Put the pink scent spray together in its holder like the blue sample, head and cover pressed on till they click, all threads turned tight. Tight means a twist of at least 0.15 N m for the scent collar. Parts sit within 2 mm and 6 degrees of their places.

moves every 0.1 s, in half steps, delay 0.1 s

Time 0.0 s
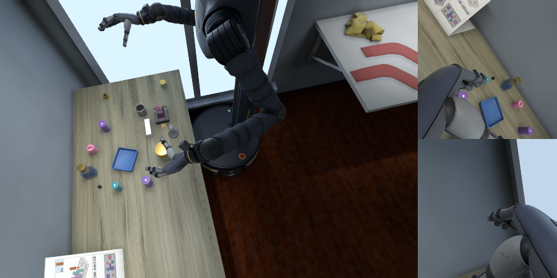C565 R389693465442548434419459542096t515488623i521606624m504606625r487607622l472604602e499718521 L445706331423532556542460581096t515512623i521394624m504394625r487393622l472396602e553705372

hold
B500500502
B500500506
B500500512
B500500518
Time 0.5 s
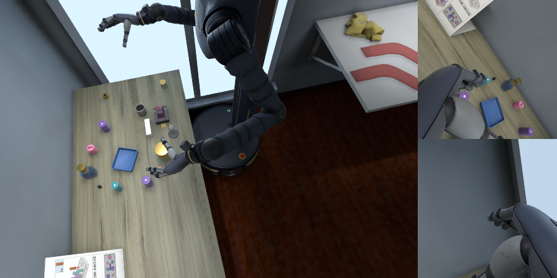C565 R388693464443548433418459541096t515488623i521606624m504606625r487607622l472604602e498718521 L446706330423532555542460582096t515512623i521394624m504394625r487393622l472396602e554705372

B500500524
L502500499 B500500529
B500500535
R499500498 B500500540
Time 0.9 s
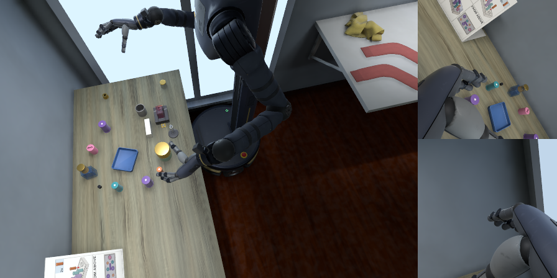C565 R388693454448548429415459534096t515488623i521606624m504606625r487607622l472604602e493718520 L456706325419532549535460585096t515512623i521394624m504394625r487393622l472396602e559705375

B500500545
L502500499 B500500550
R502500499 B500500554
B500500559
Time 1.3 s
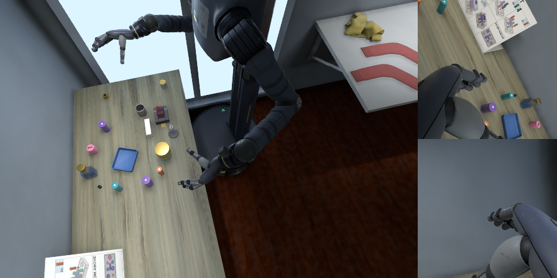C565 R389693435459548422411459522096t515488623i521606624m504606625r487607622l472604602e484718516 L475706318413532536522460589096t515512623i521394624m504394625r487393622l472396602e569705382

B500500563
B500500567
B500500570
B500500573
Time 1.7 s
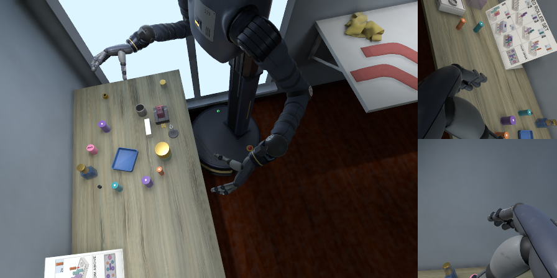C565 R395693411475548416409459504096t515488623i521606624m504606625r487607622l472604602e473718509 L502706312407532518505460592096t515512623i521394624m504394625r487393622l472396602e582705394

B500500576
B500500578
B500500580
L501500502 B500500582
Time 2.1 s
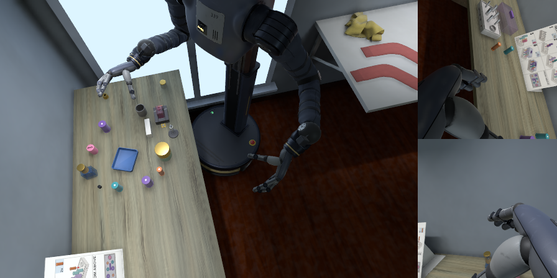C565 R408693384495548412410459483096t515488623i521606624m504606625r487607622l472604602e461718498 L535706313405532496483460590096t515512623i521394624m504394625r487393622l472396602e593705411

B500500584
B500500585
B500500585
B500500585
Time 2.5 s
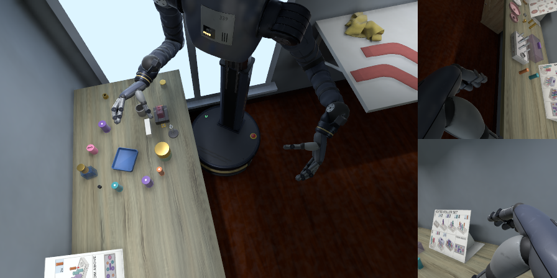C565 R429693359518548414418459460096t515488623i521606624m504606625r487607622l472604602e451718483 L570706323409532472461460583096t515512623i521394624m504394625r487393622l472396602e601705432

B500500585
B500500584
B500500582
B500500581
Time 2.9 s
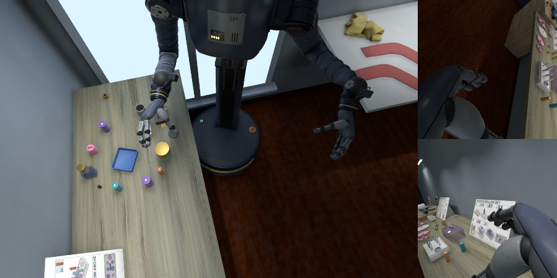C565 R455693340539548422431459440096t515488623i521606624m504606625r487607622l472604602e445718465 L601706342420532450441460570096t515512623i521394624m504394625r487393622l472396602e603705455

B500500579
B500500576
B500500573
B500500571
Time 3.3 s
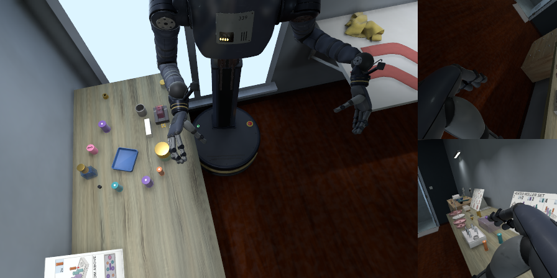C565 R484693329557548433447459426096t515488623i521606624m504606625r487607622l472604602e444718448 L624706365434532432426460554096t515512623i521394624m504394625r487393622l472396602e600705476

B500500567
B500500563
B500500559
B500500555
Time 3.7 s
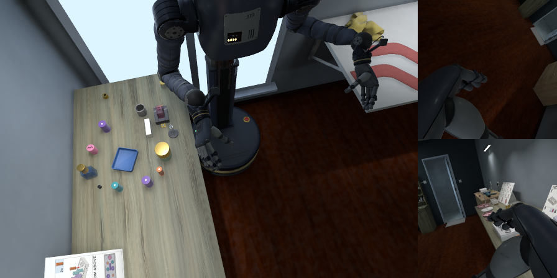C565 R509693325569548446463459417096t515488623i521606624m504606625r487607622l472604602e446718433 L640706389449532420416460538096t515512623i521394624m504394625r487393622l472396602e593705493

L499500498 B500500550
B500500545
B500500540
B500500535
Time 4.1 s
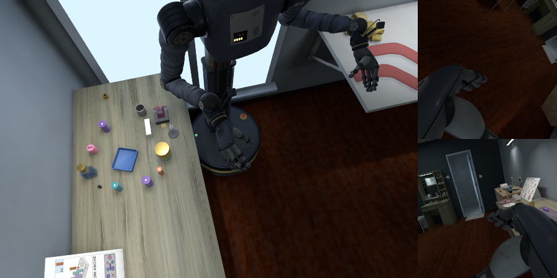C565 R528693326576548457476459412096t515488623i521606624m504606625r487607622l472604602e450718423 L647706409461532414412460525096t515512623i521394624m504394625r487393622l472396602e585705505

B500500529
B500500523
R497500499 L499498498 B500500518
B500500512
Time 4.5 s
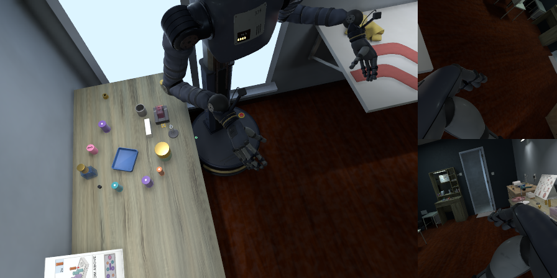C565 R539693327580548463483459410096t515488623i521606624m504606625r487607622l472604602e453718417 L651706420469532411410460517096t515512623i521394624m504394625r487393622l472396602e580705511

L499500498 B500500506
B504500502
B515500500
B529500499
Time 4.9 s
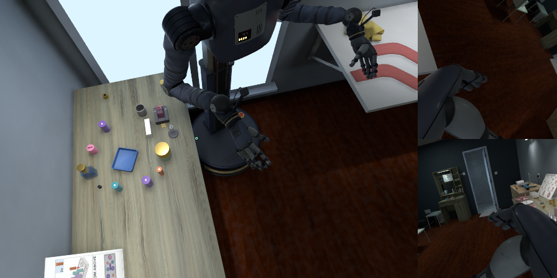C565 R541692327581548465485459410096t515488623i521606624m504606625r487607622l472604602e454718415 L651706422470532410409461516096t515512623i521394624m504394625r487393622l472396602e579705512

B543500499
L507504487 B552500500
R504504491 B557500500
B555500500
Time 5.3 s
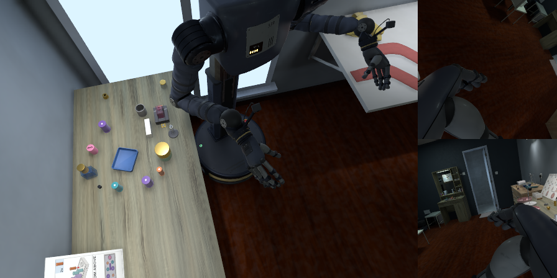C565 R551693309580548465485459410096t515488623i521606624m504606625r487607622l472604602e462718400 L661706404470532410410460516096t515512623i521394624m504394625r487393622l472396602e587705497

B549500499
B539500499
B526500500
B511500500
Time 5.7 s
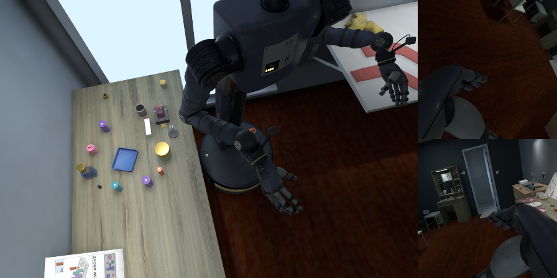C565 R561693291580548465485460410096t515488623i521606624m504606625r487607622l472604602e473718381 L672706385470532410410460516096t515512623i521394624m504394625r487393622l472396602e598705478

B501500498
B498500493
B499500487
B500500481
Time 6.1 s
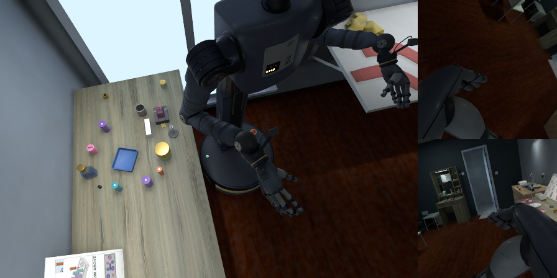C565 R559692292580548464483459410096t515488623i521606624m504606625r487607622l472604602e474718380 L671706384469532410410461517096t515512623i521394624m504394625r487393622l472396602e600705476

B501500476
B501500471
B500500467
L497498502 B499500462
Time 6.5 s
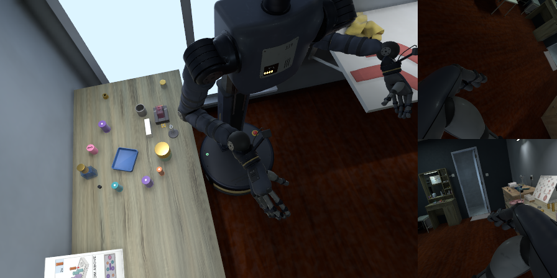C565 R550693289577548458477459412096t515488623i521606624m504606625r487607622l472604602e471718384 L669706372462532413411460524096t515512623i521394624m504394625r487393622l472396602e604705471

R497498502 B500500457
B500500452
B500500449
L501500497 B500500445
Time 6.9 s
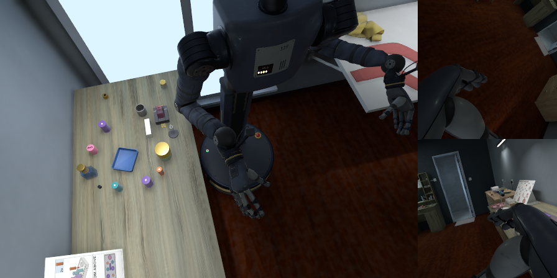C565 R532693288570548447465459416096t515488623i521606624m504606625r487607622l472604602e468718393 L661706355451532419416460536096t515512623i521394624m504394625r487393622l472396602e611705461

R498500501 B500500440
B500500436
B500500433
L499500498 B500500431
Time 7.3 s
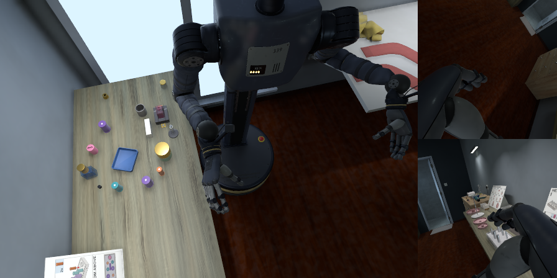C565 R508693291559548435450459424096t515488623i521606624m504606625r487607622l472604602e464718405 L648706332436532430424460551096t515512623i521394624m504394625r487393622l472396602e618705447

B500500428
B500500425
B500500422
B500500420
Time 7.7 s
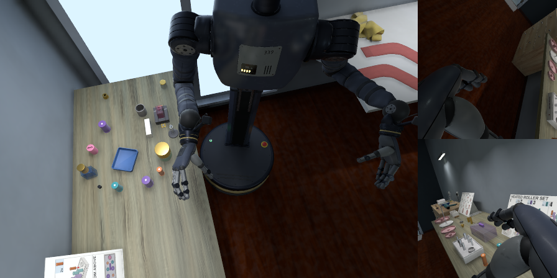C565 R481693300543548424434459437096t515488623i521606624m504606625r487607622l472604602e464718421 L626706309422532446437460567096t515512623i521394624m504394625r487393622l472396602e623705428

R498500501 B500500418
B500500417
B500500416
B500500415
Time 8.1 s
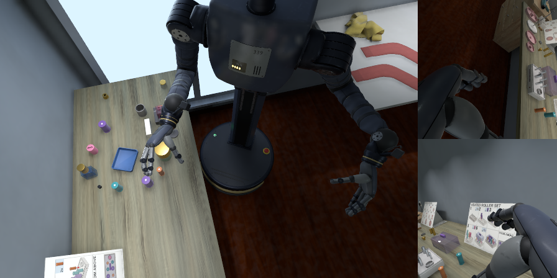C565 R454693318523548415420459455096t515488623i521606624m504606625r487607622l472604602e468718439 L597706290411532467456460580096t515512623i521394624m504394625r487393622l472396602e623705406

B500500414
B500500414
B500500415
B500500415
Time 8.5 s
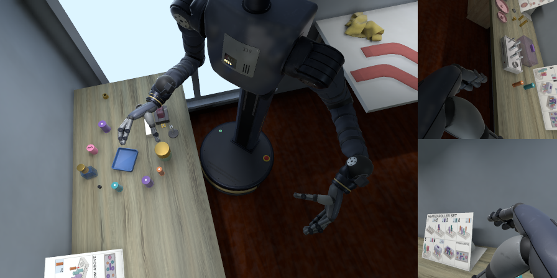C565 R431693342500548412411459478096t515488623i521606624m504606625r487607622l472604602e476718455 L562706278406532491478460589096t515512623i521394624m504394625r487393622l472396602e618705383

B500500416
B500500417
B500500419
B500500420
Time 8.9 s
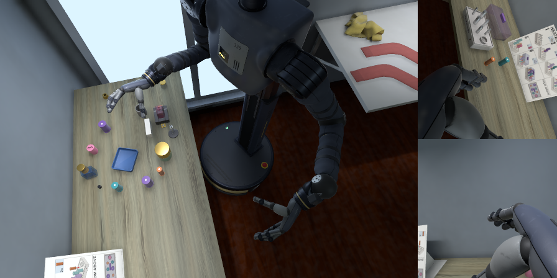C565 R416693371478548415409459501096t515488623i521606624m504606625r487607622l472604602e488718469 L526706276407532516502460592096t515512623i521394624m504394625r487393622l472396602e607705363

B500500423
B500500425
B500500428
B500500431
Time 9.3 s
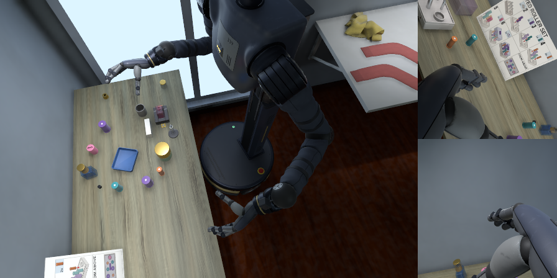C565 R409693400458548423411459522096t515488623i521606624m504606625r487607622l472604602e502718479 L494706282413532537523460589096t515512623i521394624m504394625r487393622l472396602e593705347

B500500435
B500500438
B500500442
B500500446
